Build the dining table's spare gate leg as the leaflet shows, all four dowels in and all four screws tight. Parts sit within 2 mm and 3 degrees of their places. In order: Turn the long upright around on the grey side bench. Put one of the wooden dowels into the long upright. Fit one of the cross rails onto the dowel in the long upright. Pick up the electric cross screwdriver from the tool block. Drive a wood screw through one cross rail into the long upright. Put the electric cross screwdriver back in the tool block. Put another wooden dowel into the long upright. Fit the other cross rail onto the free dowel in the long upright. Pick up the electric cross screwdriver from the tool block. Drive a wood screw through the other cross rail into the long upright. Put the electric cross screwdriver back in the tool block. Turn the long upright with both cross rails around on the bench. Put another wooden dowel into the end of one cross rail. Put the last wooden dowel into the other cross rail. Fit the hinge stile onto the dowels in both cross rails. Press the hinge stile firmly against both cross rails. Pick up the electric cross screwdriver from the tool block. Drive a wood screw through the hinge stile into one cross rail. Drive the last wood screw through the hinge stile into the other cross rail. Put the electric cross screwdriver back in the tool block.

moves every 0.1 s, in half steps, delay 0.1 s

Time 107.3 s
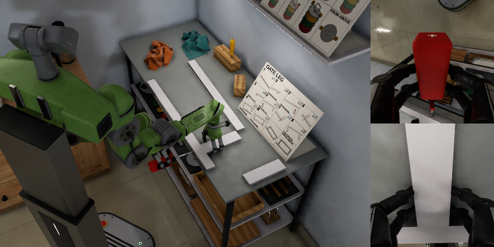C547 R529865554501600500545500411052t520466645i518534645m482535645r482466645e474784502 L469864528536591480458535584034t520524644i518474644m482475644r482525645e372801520

hold
L512490508
hold
L514488506
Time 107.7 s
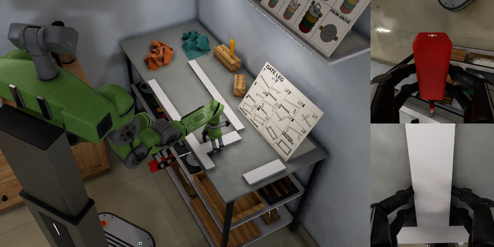C547 R529865554501600500545500411052t520466645i518535645m482535645r482466645e474784502 L469864528536591480458535584034t520524644i518474644m482475644r482525645e373801520

L514488506
hold
hold
hold
